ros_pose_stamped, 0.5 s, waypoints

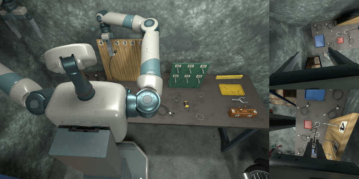R 601 29 392, -21 -8 -97, 98 0 -21, 14. L 519 497 603, 0 0 -100, 0 -100 0, 128. Base. Camera -282 -230 1131, 60 7 -80, 6 -100 -5
right_pose: {position: {x: 0.6014, y: 0.0290, z: 0.3922}, orientation: {x: -0.699, y: -0.706, z: 0.104, w: 0.046}}
right_gripper: {position: 0.0142}
left_pose: {position: {x: 0.5188, y: 0.4969, z: 0.6029}, orientation: {x: 1.000, y: 0.000, z: -0.001, w: 0.001}}
left_gripper: {position: 0.1280}
base: {forward: 0.0000, left: 0.0000, turn_left: 0.000}

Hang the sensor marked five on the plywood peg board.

right_pose: {position: {x: 0.6145, y: 0.0283, z: 0.3881}, orientation: {x: -0.698, y: -0.707, z: 0.104, w: 0.045}}
right_gripper: {position: 0.0000}
left_pose: {position: {x: 0.5187, y: 0.4969, z: 0.6030}, orientation: {x: 1.000, y: 0.000, z: -0.001, w: 0.001}}
base: {forward: 0.0000, left: 0.0001, turn_left: 0.000}
